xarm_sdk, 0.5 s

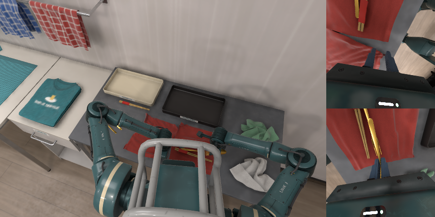R 432 -86 76, 14 -1 -99, 98 11 14, 5. L 326 142 60, 0 0 -100, -100 -6 0, 28. Base. Camera -62 -16 1122, 52 21 -83, 33 -94 -3
right.set_servo_cartesian([431.5, -86.1, 75.7, 172.1, 1.4, 96.0])
right.set_gripper_position(41)
left.set_servo_cartesian([326.4, 142.1, 60.5, -179.8, -0.2, -86.5])
left.set_gripper_position(217)
base.move(0.0, 0.0, 0.0)

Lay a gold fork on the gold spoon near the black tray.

right.set_servo_cartesian([422.1, -16.2, 52.6, 171.7, 1.5, 96.6])
right.set_gripper_position(35)
left.set_servo_cartesian([326.1, 156.3, 60.5, -179.8, -0.1, -86.5])
base.move(0.1, 0.0, 0.0)
